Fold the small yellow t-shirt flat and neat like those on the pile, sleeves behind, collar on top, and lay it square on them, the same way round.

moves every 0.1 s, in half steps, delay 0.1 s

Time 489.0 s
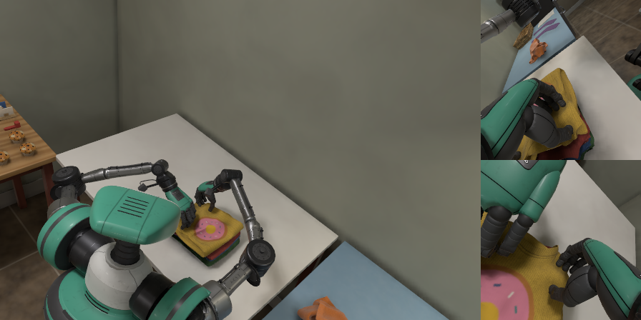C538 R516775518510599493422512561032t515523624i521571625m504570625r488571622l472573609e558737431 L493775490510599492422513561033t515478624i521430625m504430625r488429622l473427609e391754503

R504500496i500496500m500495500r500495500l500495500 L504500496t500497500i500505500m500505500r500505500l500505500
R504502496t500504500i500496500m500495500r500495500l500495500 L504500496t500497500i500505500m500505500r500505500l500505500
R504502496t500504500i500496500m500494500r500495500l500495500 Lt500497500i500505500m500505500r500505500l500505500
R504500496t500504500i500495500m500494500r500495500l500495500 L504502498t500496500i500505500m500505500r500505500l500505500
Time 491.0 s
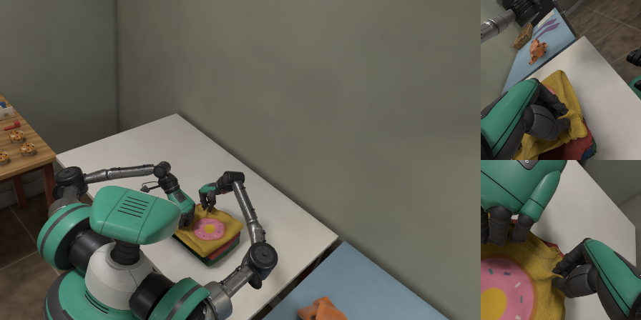C538 R518775516510599493422512561002t515536625i521553626m503553627r488547622l472549609e559737429 L495775489510599492422513561002t515466625i521449626m501450625r487452622l473451609e393754504

R500496500 L500496500i497526486
R500490500500500502500 L500490500502500502500t506456476m504514493e500488504
R500486500 L500486500t506455476
R502486500502500502500 L498486500
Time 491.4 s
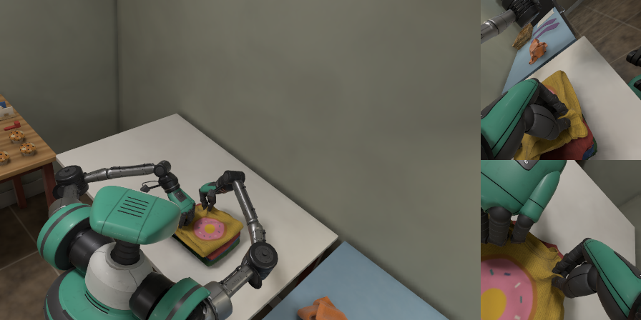C538 R518774517509599493421511561002t516536625i522553627m504553627r488547622l472549609e559737429 L495774489509599493422511561001t515466625i521449626m502450626r487452622l473451609e393753504

R500484500 L498486498
R500486500502500502500 L500486498502498502500
R500486500 L500484500
R500486500 L500484500
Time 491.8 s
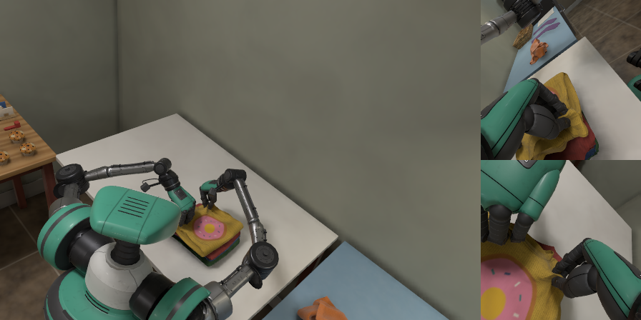C538 R518771517508600494421510561002t516536625i522553627m504553627r488547622l472549609e560736429 L495771489508599494421510561001t515465625i521448626m503449627r487452622l473451609e394752505

R500484500502500502500 L500486500500500502500
R500484500 L498486498
R500486500 L498486498
R500486500500500502500 L498486500502500502500
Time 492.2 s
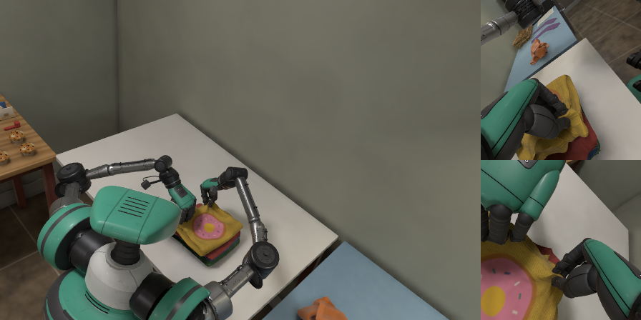C538 R518768517507600495421508561002t516536625i522554627m504553627r488547622l472549609e560735429 L494768489507600494421509561001t515465625i521448626m503449627r487452622l473451609e395751505

R500486500 L500486500
R500486500502500502500 L500486500
R500486500 L500486498
R500486500502500502500 L498484498502500502500
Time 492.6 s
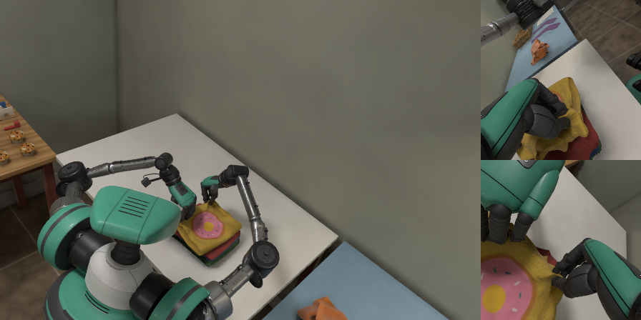C538 R518766517505600496421507561002t516536625i522554627m504553628r488547622l472549609e560735429 L494765489506600495421508561001t515465625i521448626m503449627r487452622l473451609e396749506

R500486500 L498484500
R500486500 L500486500
Re500490498
hold
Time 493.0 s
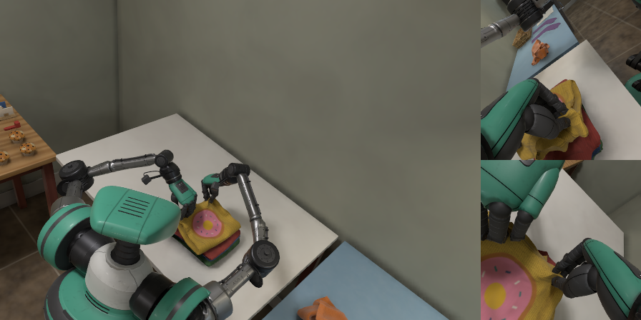C538 R518763517505600496421506561002t516536625i522554627m504553628r488547622l472549609e560734429 L494763489506600496421507561001t515465625i521448626m503449627r487452622l473451609e397748506

hold
hold
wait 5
R502502500504500506500 L500500498504500506500
R502504500508500510500 L500504498508500510500
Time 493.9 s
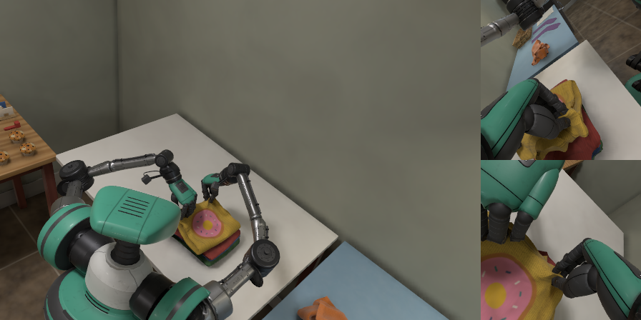C538 R518763517505600496421506561002t516536625i522554627m504553628r488547622l472549609e560733429 L494763489506600496421507561001t515465625i521448626m503449627r487452622l473451609e397748506

R504506498508500510500 L502506498508500512500
R502506498508500510500 L502504496508500512500
R502506500508500512500 L502504498508500510500
R502504500508500512500 L502506498508500510500
